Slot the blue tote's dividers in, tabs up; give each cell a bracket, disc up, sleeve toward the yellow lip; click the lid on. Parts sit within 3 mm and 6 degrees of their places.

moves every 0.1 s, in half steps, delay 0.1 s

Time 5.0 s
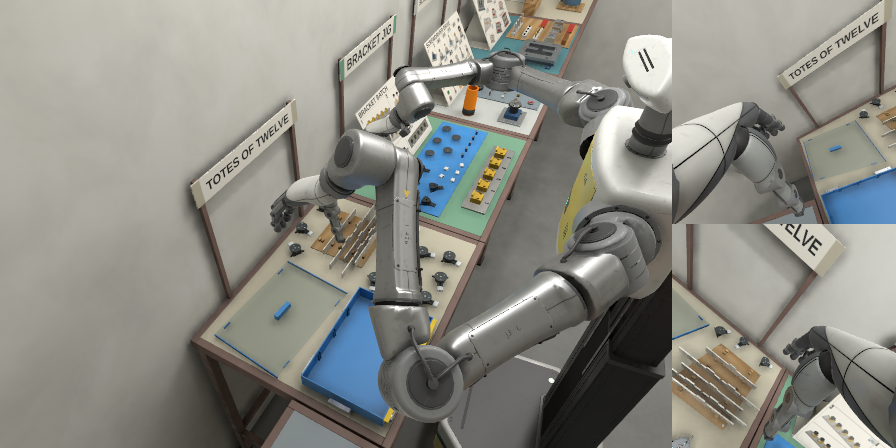C544 R519712535500600500408500539104t509490633i525612635m507613635r489613631e616663573 L480658410500600500592500461104t509510633i525388635m506387635r489387631e522657328

B525565495
B524565496
B523562496
B521556496
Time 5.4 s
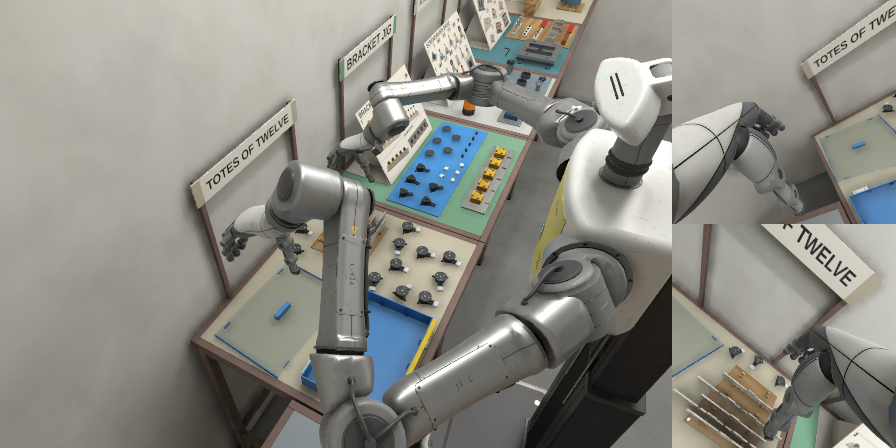C544 R501712516500600500408500540104t509490633i525612635m507613635r489613631e599663553 L460658391500600500592500460104t509510633i525388635m506387635r489387631e501657309

B518549496
B516542497
B513533497
B509523498
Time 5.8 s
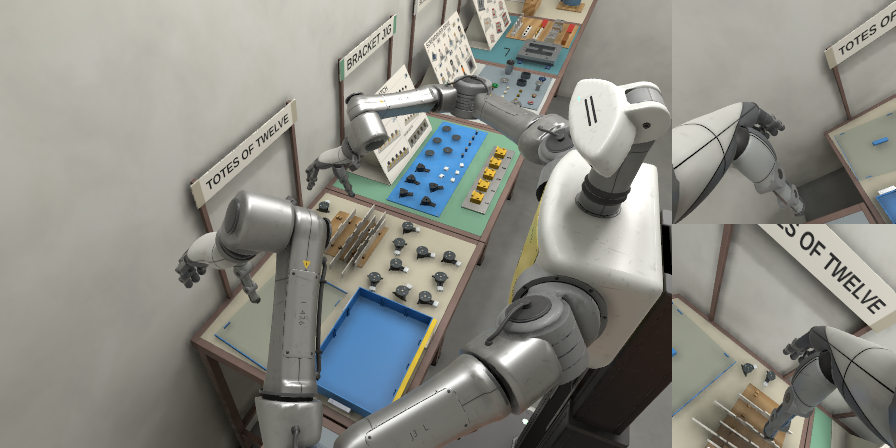C544 R488712503500600500409500541104t509490633i525612635m507613635r489613631e587663540 L446658379500600500591500459104t509510633i525388635m506387635r489387631e486657296

B504512499
hold
hold
hold
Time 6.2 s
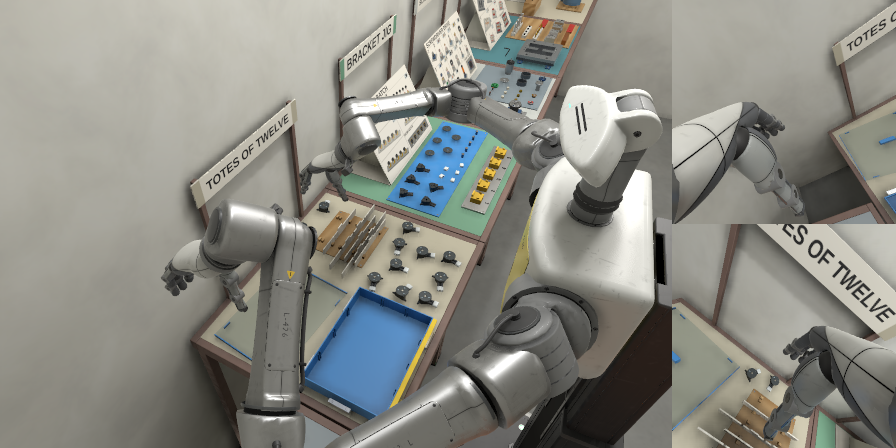C544 R487712501500600500409500541104t509490633i525612635m507613635r489613631e585663537 L444658377500600500591500459104t509510633i525388635m506387635r489387631e484657294

hold
hold
hold
hold
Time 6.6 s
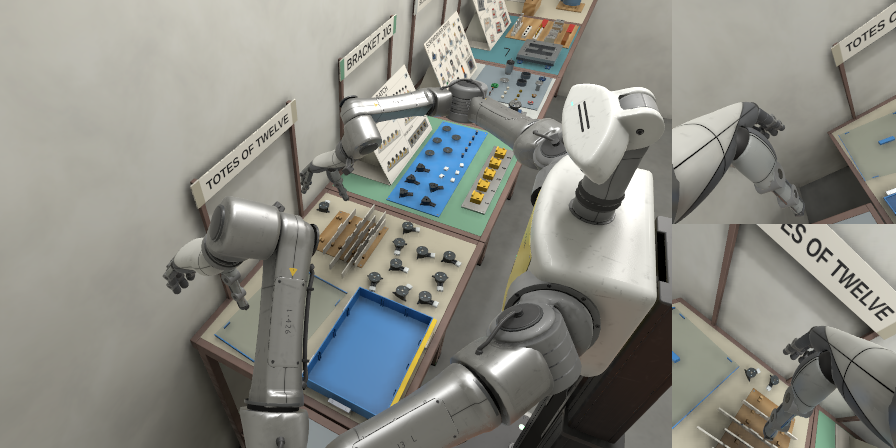C544 R486712501500600500409501541104t509490633i525612635m507613635r489613631e585663537 L444658377500600500591500459104t509510633i525388635m506387635r489387631e484657294

hold
hold
hold
hold
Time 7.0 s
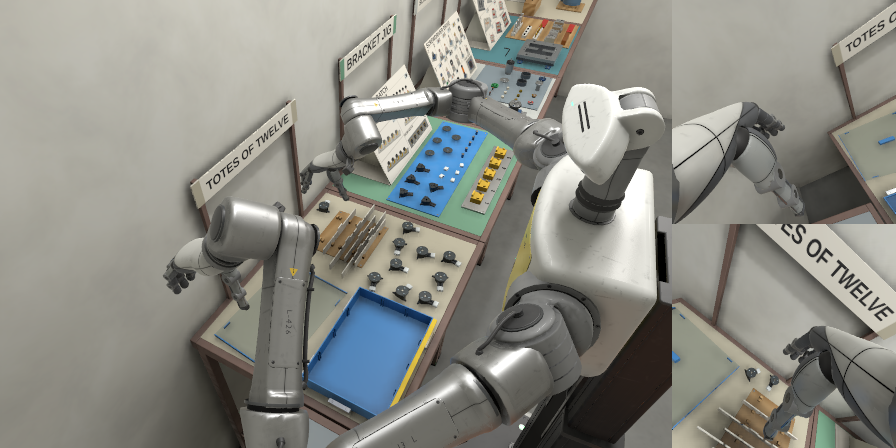C544 R487712502500600500409500541104t509490633i525612635m507613635r489613631e585663537 L444658377500600500591500459104t509510633i525388635m506387635r489387631e484657294

Rr500498500
Rr499479500
Ri501500500r499445485
Rr500438458
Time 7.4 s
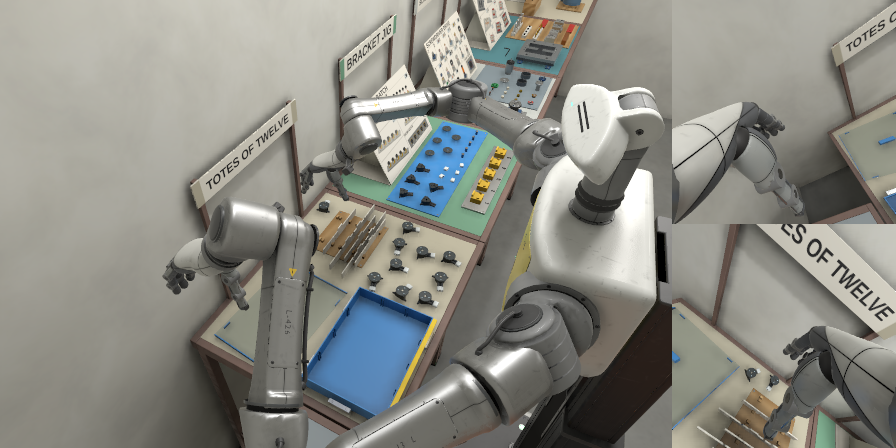C544 R487712501500600500409500541104t509490633i525612635m507613635r488584630e585663537 L444658377500600500591500459104t509510633i525388635m506387635r489387631e484657294

Rr501459444
Rr502486459
hold
Rr501500495
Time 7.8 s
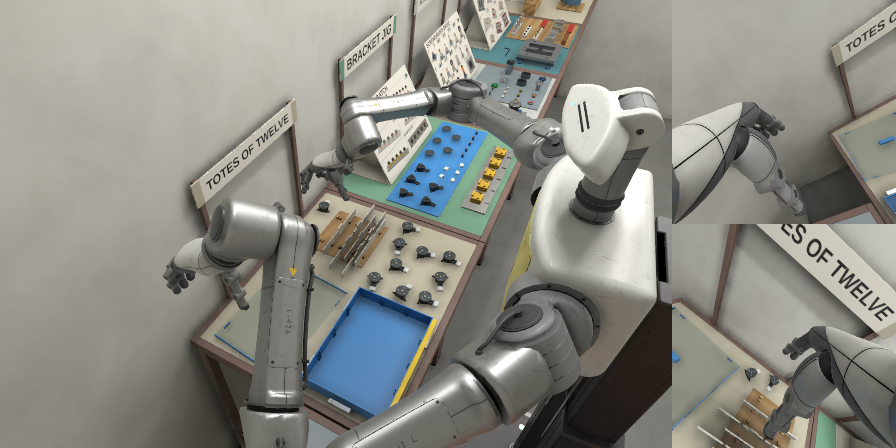C544 R487712501500600500409500541104t509490633i526612635m507613635r489543573e585663537 L444658377500600500591500459104t509510633i525388635m506387635r489387631e484657294

hold
R503498495497500501500
R502498485489502503500
R500496469475506506500e504508500
R500494453462508510500e511510502
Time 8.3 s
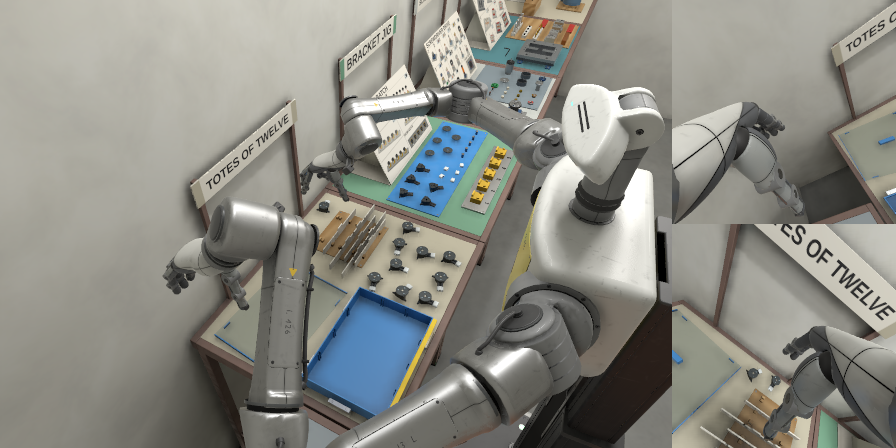C544 R486712499499600495409501542104t509490633i526612635m507613635r490543572e585664537 L444658377500600500591500459104t509510633i525388635m506387635r489387631e484657294

R501488440448512513500e517514503
R501476428434518514500e521520503
R499460420417526514500e524524503
R499444416403532510500e528528503
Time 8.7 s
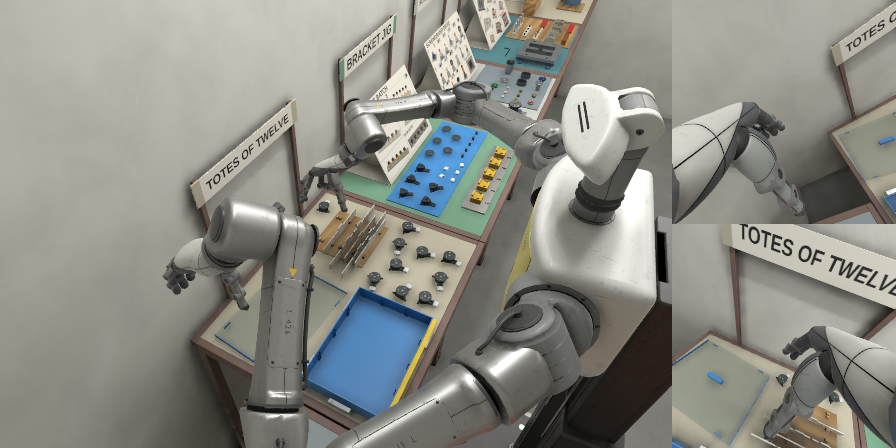C544 R485708484488589457414512549104t509490633i526612635m506613635r490543572e590667538 L444658377500600500591500459104t509510633i525388635m506387635r489387631e484657294

R499430420388538505500e534536502
R499420432377544496500e533540499
R499420451371548486500e534544497
R499430467365550473500e527546493
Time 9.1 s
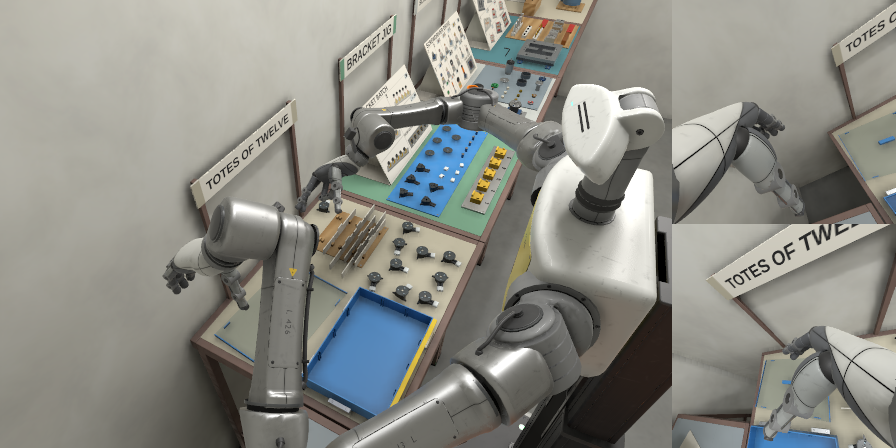C544 R484691467466533412429553547104t509490633i526612635m506613635r490543572e597673538 L444658377500600500591500459104t509510633i525388635m506387635r489387631e484657294

R498450485362548462500e527552490
R496472500358548453500e527558486
R494494515356548445500e526562483
R492512530353546438500e526562480
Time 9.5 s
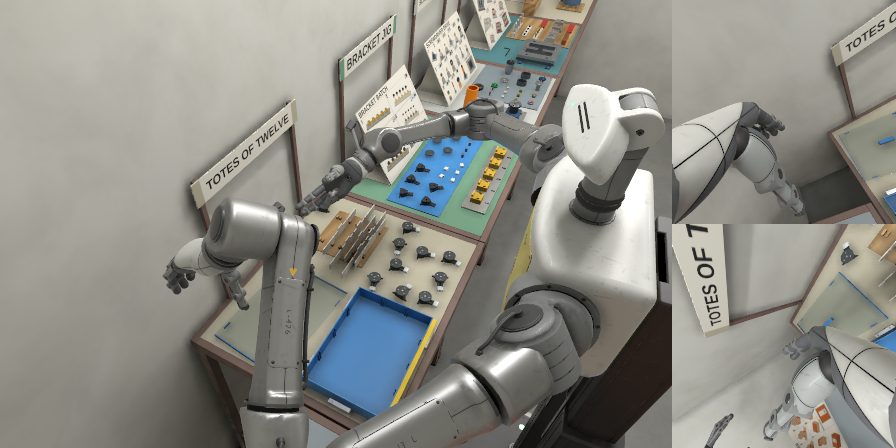C544 R481679466434465433461592491104t509490633i526612635m506613635r490543572e603682537 L444658377500600500591500459104t509510633i525388635m506387635r489387631e484657294

R490528545351546434500e524560479
R487538569348552435500
R489548593343560439500
R496558621343568444500
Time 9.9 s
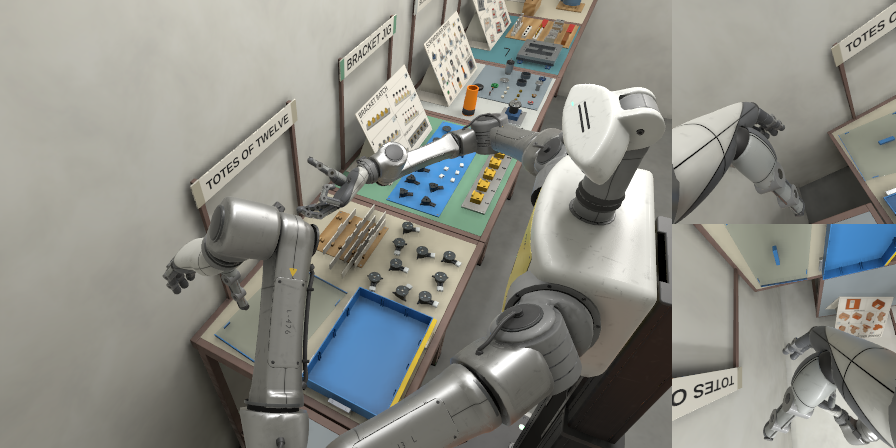C544 R477685480405470506479550416104t509490633i526612635m506613635r490543572e608692533 L444658377500600500591500459104t509510633i525388635m506387635r489387631e484657294

R508568640349576450500e533536484
R523578646357582455500e529524490
R539582637372584461500e527520490
R554584616386582465500e524518491
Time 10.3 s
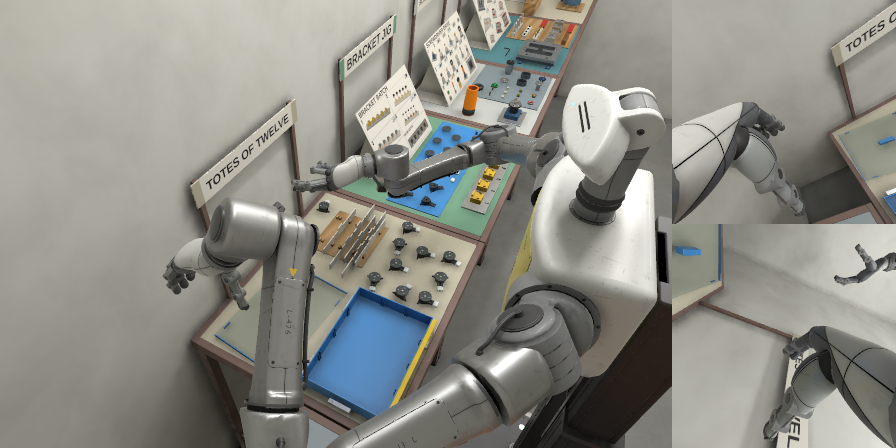C544 R479703511425540552436470429104t509490633i526612635m506613635r490543572e616697531 L444658377500600500591500459104t509510633i525388635m506387635r489387631e484657294

R566584593400580469500e521514492
R573582569413574470500
R574574548424566471500
R570566530437558472500
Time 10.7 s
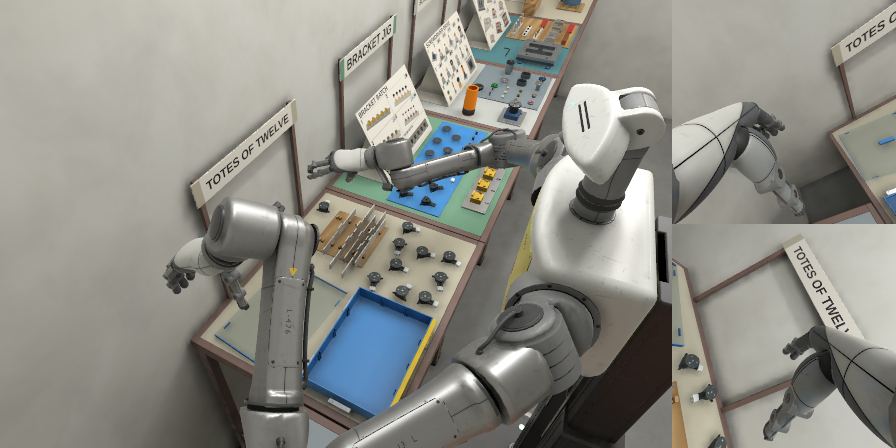C544 R494723529465586536407463500104t509490633i526612635m506613635r490543572e621699530 L444658377500600500591500459104t509510633i525388635m506387635r489387631e484657294

R564554517450550475500e507504497
R556542508459542478500e504500500
R546530502469532482500
R535520500479522488500
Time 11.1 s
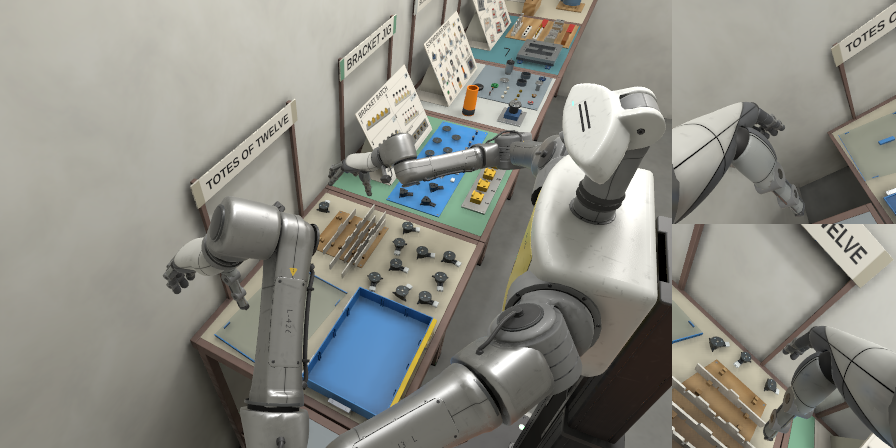C544 R507734531488599510410485541104t509490633i526612635m506613635r490543572e624700529 L444658377500600500591500459104t509510633i525388635m506387635r489387631e484657294

R522512499489514491500
hold
hold
hold
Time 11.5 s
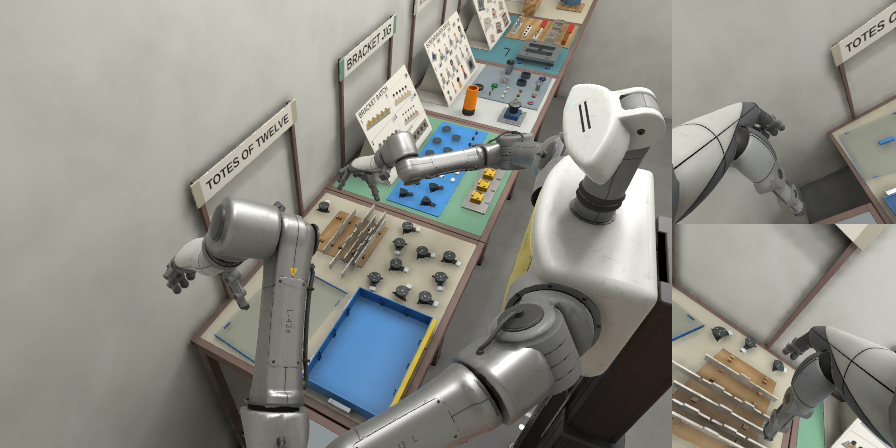C544 R511737531494600504413493549104t509490633i526612635m506613635r490543572e624700529 L444658377500600500591500459104t509510633i525388635m506387635r489387631e484657294

hold
hold
R504496498
hold
hold
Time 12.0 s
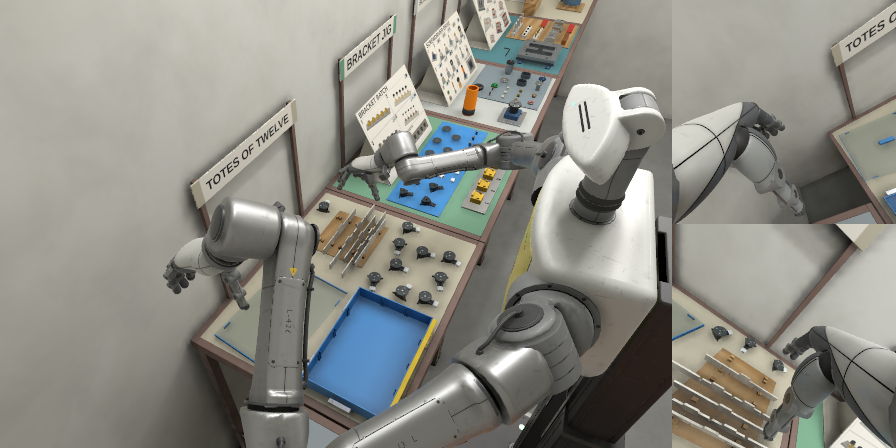C544 R511736531494600504413493549104t509490633i526612635m506613635r490543572e624700529 L444658377500600500591500459104t509510633i525388635m506387635r489387631e484657294

hold
R501516498t501505501i500496501m500496500
R501536498t501509501i500492501m500493500
R503564499t502511500i500490500m500490500
R503584499t502510500i500490499m500490500
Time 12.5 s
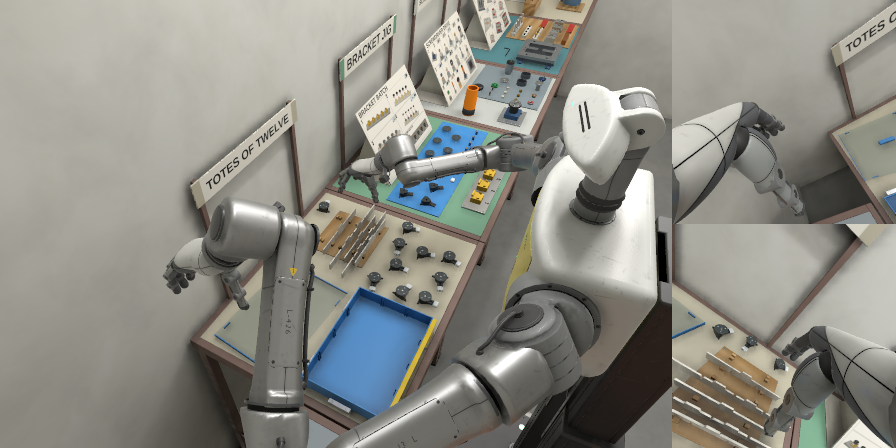C544 R511741531494600504413493549093t510497634i526605636m506607635r490543572e625704527 L444658377500600500591500459104t509510633i525388635m506387635r489387631e484657294

R503592499t502509500i500491499m500490500
R501584498t502509500i500491500m500490500
R501564498t502510500i500490500m500489500
R501542498501500503500t502511500i500489500m500489500
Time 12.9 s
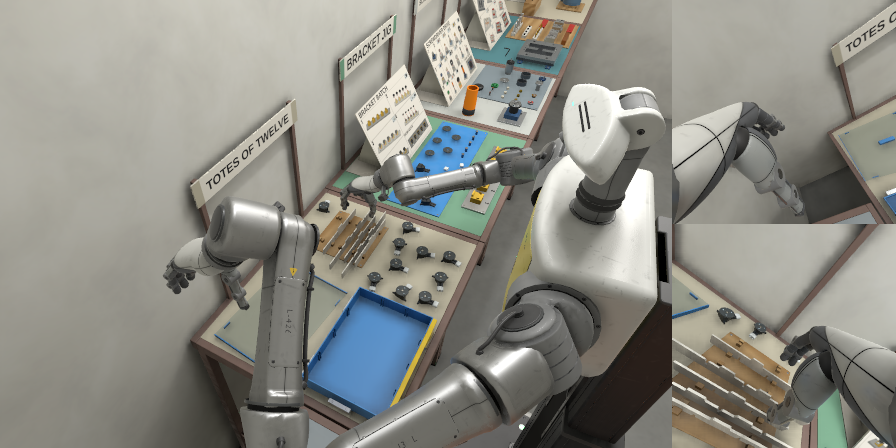C544 R511760531494600503413493549068t512509634i526593635m506594635r490543572e625712521 L444658377500600500591500459104t509510633i525388635m506387635r489387631e484657294

R501518498t502510500i500489500m500489500
Rt502509500i500490500m500489500
R503498499t501509500i500490500m500489500
Rt501509500i500489500m500490500
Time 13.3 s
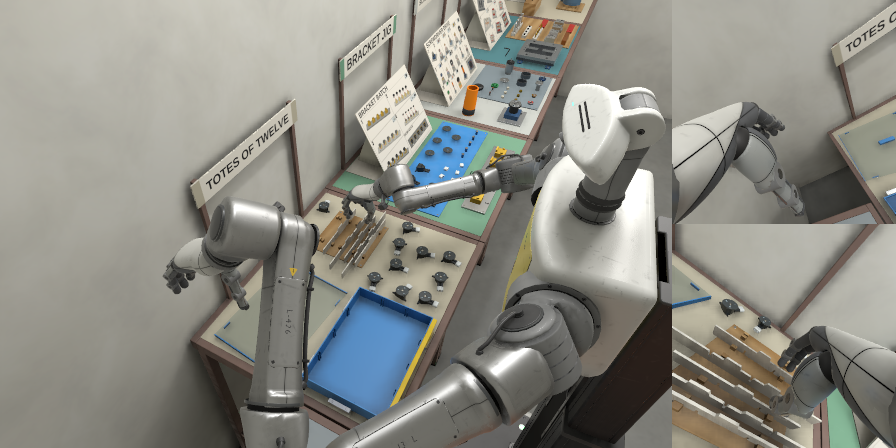C544 R511764531493600504413492549041t514522634i526579635m506579635r490543572e626713520 L444658377500600500591500459104t509510633i525388635m506387635r489387631e484657294

Rt501509500i500489500m500490500
Rt501509500i500495500m500495500
Rt500503500i500496500m500495500
Rt500503500
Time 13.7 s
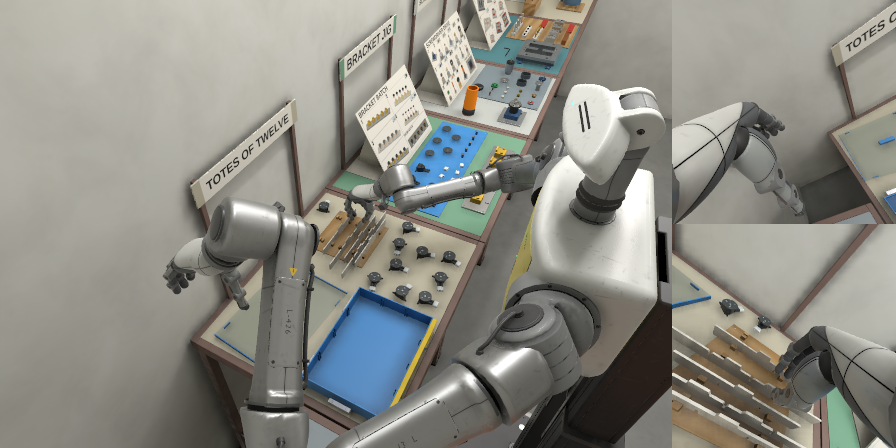C544 R511764531493600504413492549019t516533634i526568635m506569635r490543572e626713520 L444658377500600500591500459104t509510633i525388635m506387635r489387631e484657294

Rm500498499
Rt501513496i499494498m500494497r500500498
Rt500501500i500499500m500499500r499500500
Rt500504499i499498499m500498500r500500499
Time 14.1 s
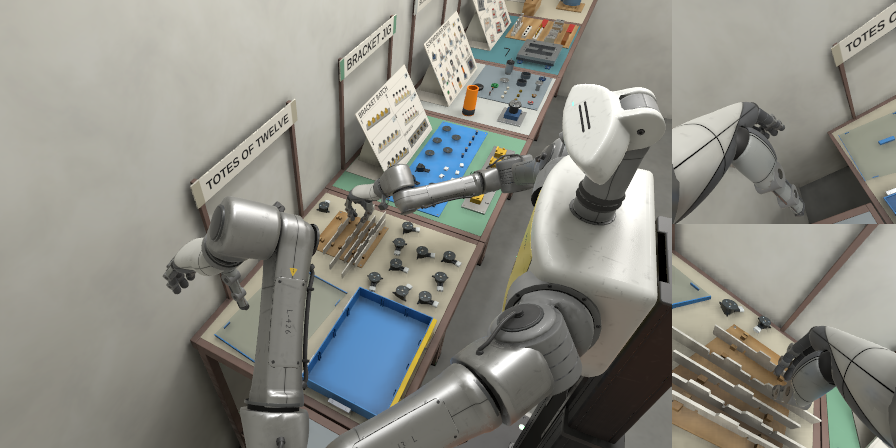C544 R511764531493600504413492549007t517540632i525563634m506564634r490543571e626713520 L444658377500600500591500459104t509510633i525388635m506387635r489387631e484657294

Rt500510497i499495498m500496498r500500497
Rt499497501i500501501m500501501r500500501
Rt499494502i501504502r500500502
Rr500500502
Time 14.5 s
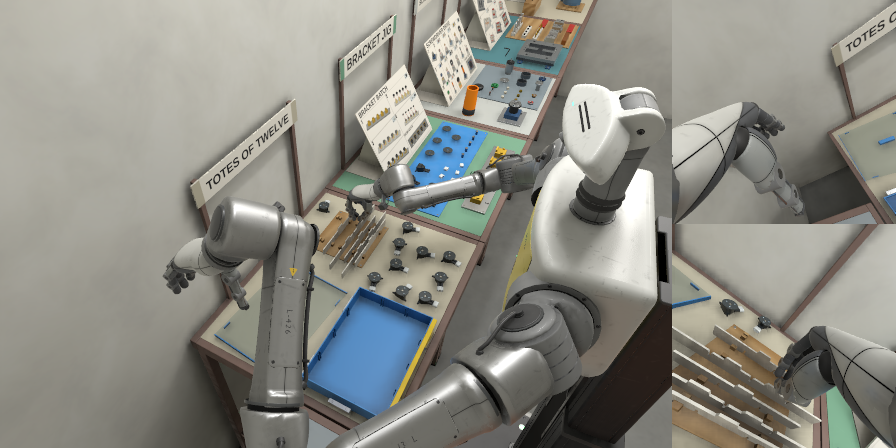C544 R511764531493600504413492549006t517541633i525563635m506563634r489543570e626713520 L444658377500600500591500459104t509510633i525388635m506387635r489387631e484657294

Rm500502500
hold
hold
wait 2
R504514500
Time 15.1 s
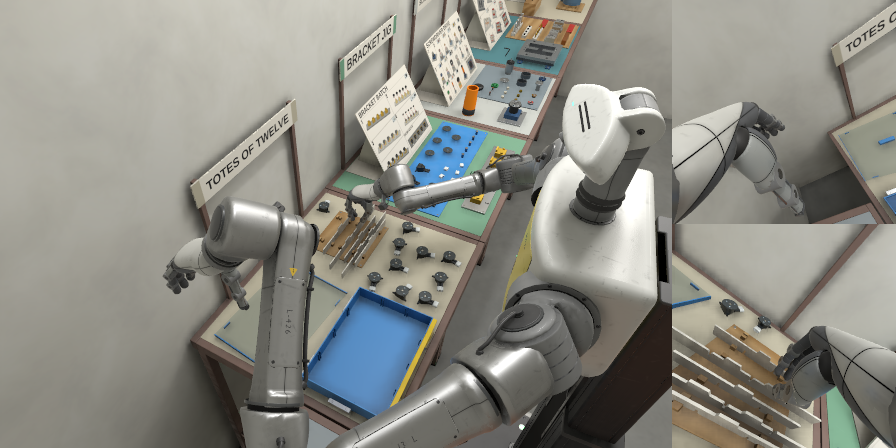C544 R511764531493600504413492549014t516536634i526566636m506566635r489543571e626713520 L444658377500600500591500459104t509510633i525388635m506387635r489387631e484657294

R503528502e495504497
R503532502e494506494
R502526501
R503516499
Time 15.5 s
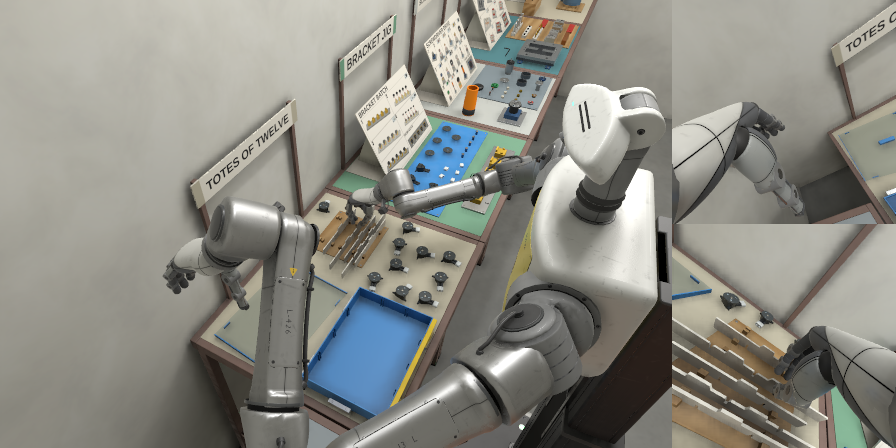C544 R511770531493600504413492549014t516536634i526566636m506566635r489543571e626715518 L444658377500600500591500459104t509510633i525388635m506387635r489387631e484657294

R503504499500500500500
hold
Rt500502500i500497499m500499500
R501498498t501505500i500494499m500496500
Ri500495500
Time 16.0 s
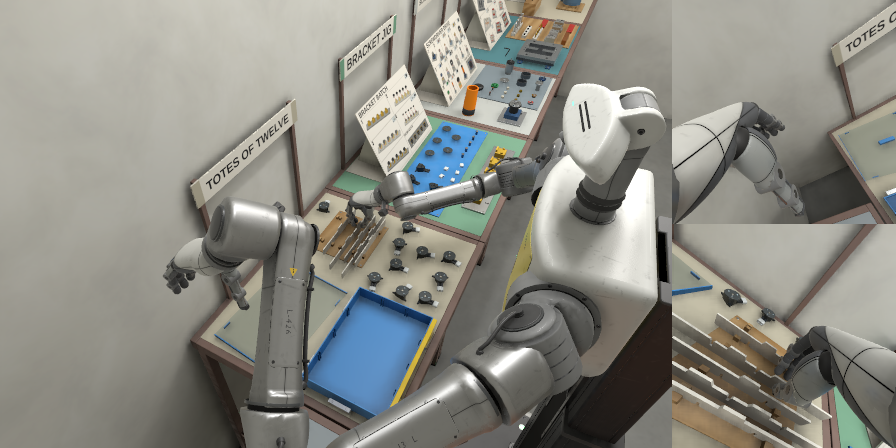C544 R512771531493600504413492549009t516538634i526563635m506565635r489543571e626715518 L444658377500600500591500459104t509510633i525388635m506387635r489387631e484657294

Rt501504500i500496500m500496500
Rt501504500i500496500m500496500
Ri500495500m500496500
Rt500499500i499500500m500496500
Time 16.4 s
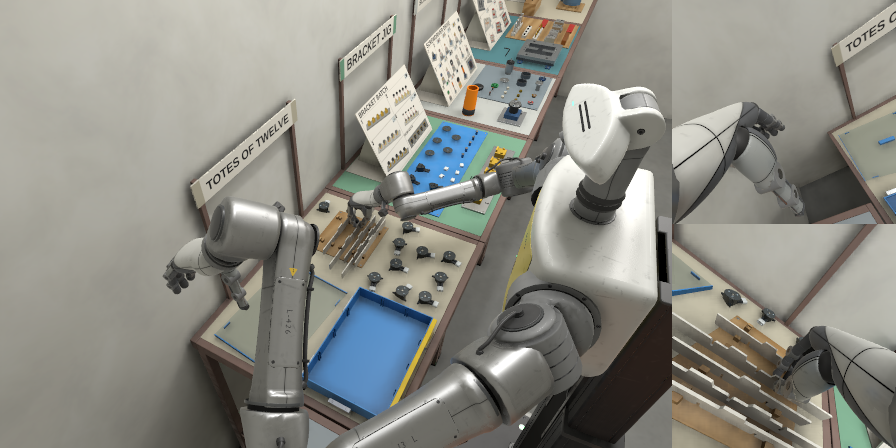C544 R512771531493600504413492549001t517542635i526558636m506559635r489543571e626715518 L444658377500600500591500459104t509510633i525388635m506387635r489387631e484657294

Ri499501500m500495500
Rt501506498i499497499m500499499r500500499
Rt501509498i500495499r500500497
Ri500496499r500500497
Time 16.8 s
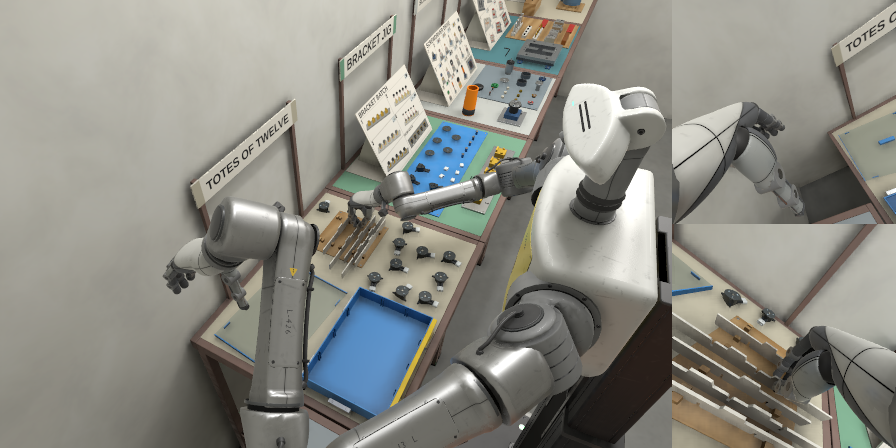C544 R512771531493600504413492549000t517542634i526558636m507558635r489543570e626715518 L444658377500600500591500459104t509510633i525388635m506387635r489387631e484657294

Rt501506499r500500497
Rm500498499r500500497
Rr500500497
hold
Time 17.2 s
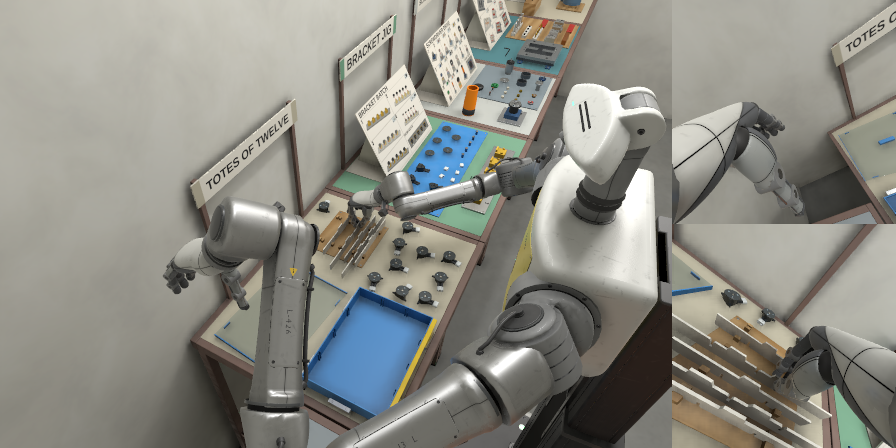C544 R512771531493600504413492549000t517543635i526558636m507559635r489543566e626715518 L444658377500600500591500459104t509510633i525388635m506387635r489387631e484657294

R501494498t501505498r500501498
R501476498
R501452498
R502426492
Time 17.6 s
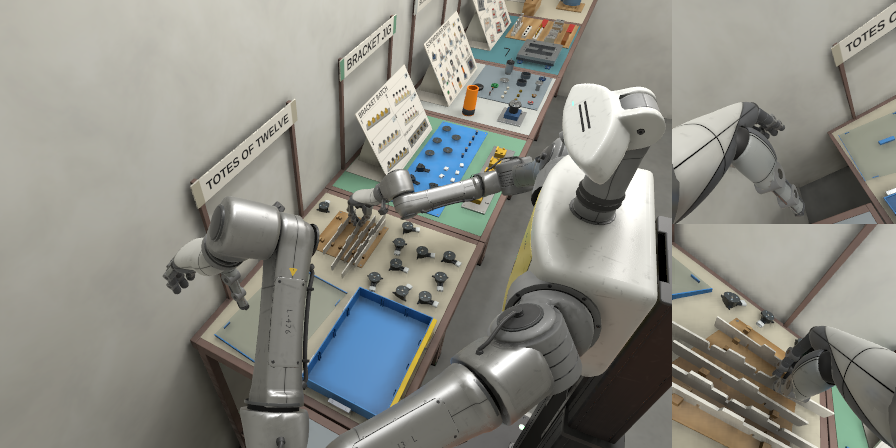C544 R511766531493600504413492549000t517542634i526558636m507559635r489544564e626713519 L444658377500600500591500459104t509510633i525388635m506387635r489387631e484657294

R503414476
R502438434
R502470392
R501492368e472544465
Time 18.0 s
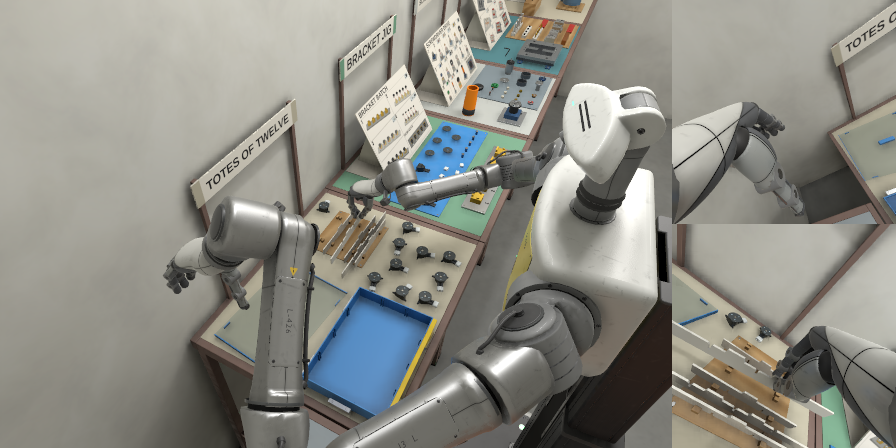C544 R512754519493600504413492549000t517542634i526558636m507559635r489544564e625713520 L444658377500600500591500459104t509510633i525388635m506387635r489387631e484657294

R501498361e464546458
R501500361
R501498361
R503498362
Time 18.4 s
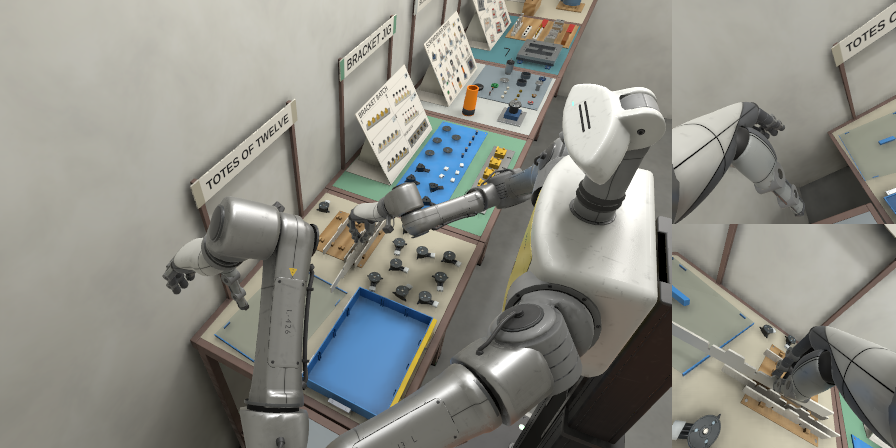C544 R512753490493600504413492549000t517542634i526558636m507559635r489544564e618724509 L444658377500600500591500459104t509510633i525388635m506387635r489387631e484657294

R503500362e447548433
R502500364e444544430
R501500366e444542422
R502498364e446538414
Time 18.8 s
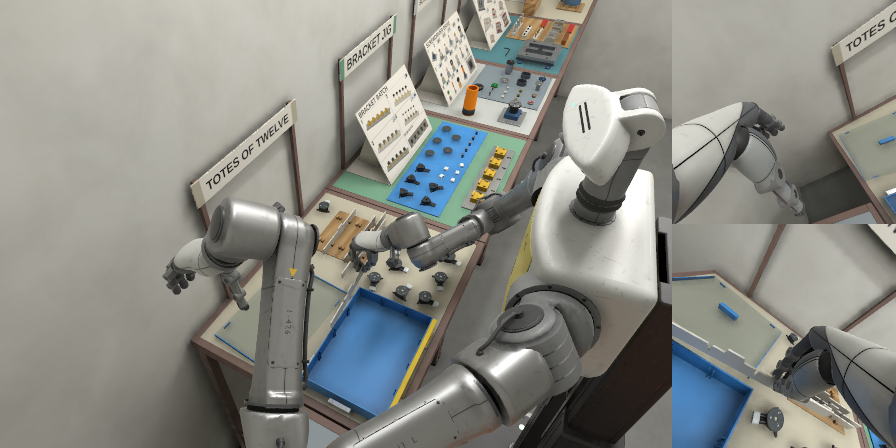C544 R512753462493600504413492549000t517542634i526558636m507559635r489544564e607734494 L444658377500600500591500459104t509510633i525388635m506387635r489387631e484657294

R504498365i499496498r500501499e445532412
R503498374e452526413
R502500387e458520422
R501508419
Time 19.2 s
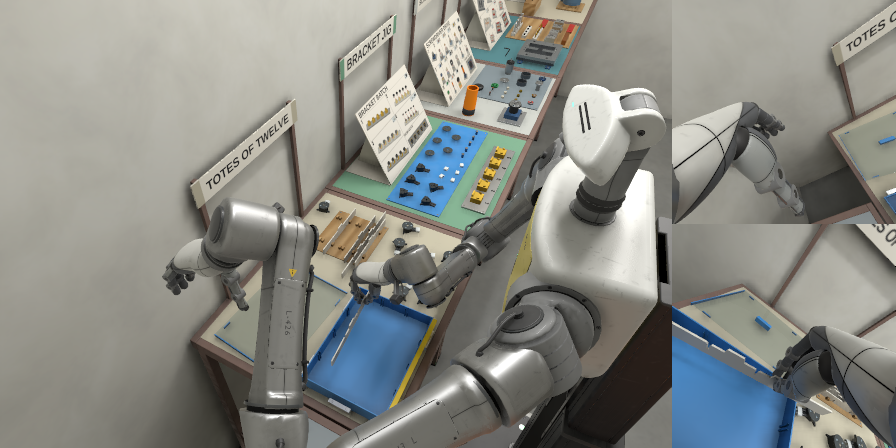C544 R512753435493600504413492549000t517542634i526557635m507559635r489545563e598740475 L444658377500600500591500459104t509510633i525388635m506387635r489387631e484657294

R503514453
R504510481
hold
hold
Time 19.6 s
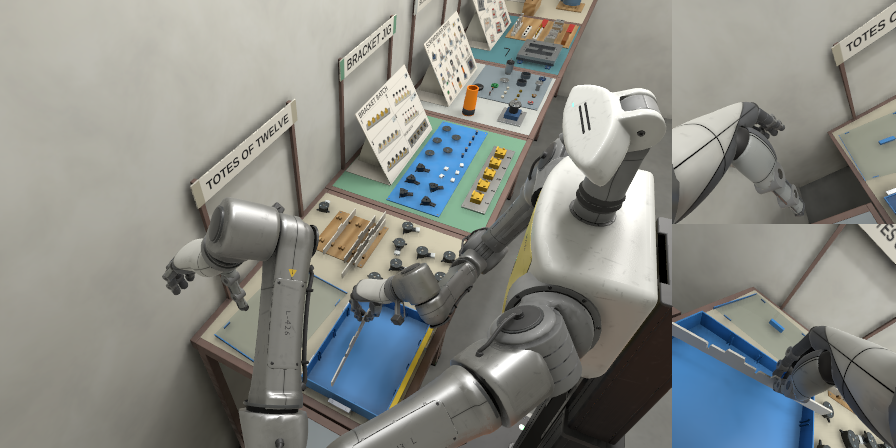C544 R512756429493600504413492549000t517542634i526557635m507559635r489545563e596741471 L444658377500600500591500459104t509510633i525388635m506387635r489387631e484657295

R502498501
hold
hold
hold
